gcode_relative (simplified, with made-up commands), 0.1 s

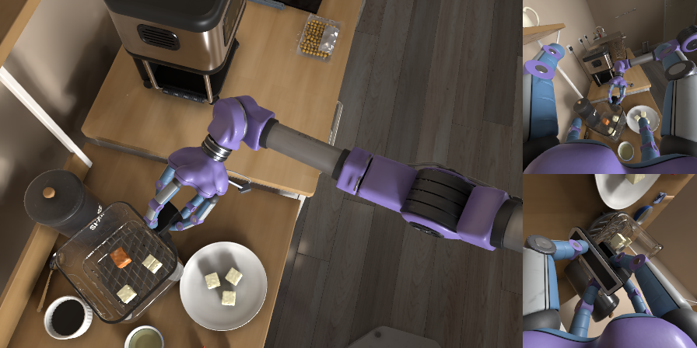R 805 -313 76, 43 71 -56, 32 46 83, 91, tips 0 -64 176, 16 -6 179, 0 47 175, -17 -4 179. L 736 -12 408, 0 -99 -13, -90 -6 43, 195, tips 0 110 179, 110 0 179, 0 -110 179, -110 0 179. Camera 577 -121 965, 5 -35 -93, -98 -21 2

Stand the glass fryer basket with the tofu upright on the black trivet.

T1 G91 G1 X0.0 Y-0.3 Z-2.9 A0.0 B0.0 C0.0 S76.2
T2 G91 G1 X0.0 Y0.1 Z0.0
